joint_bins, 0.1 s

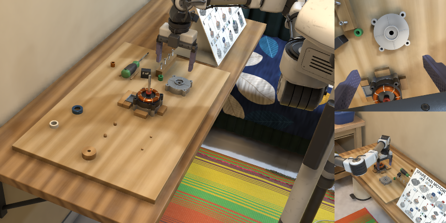R joints 66 103 -85 116 -76 89 -55, 669 -51 139, 0 0 -100, -96 -27 0, 100. Torso joints 618. Base. Camera -33 1008 898, 44 -66 -60, -79 -61 9

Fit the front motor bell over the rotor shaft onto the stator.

132 126 124 128 124 126 124 234 128 128 128 128
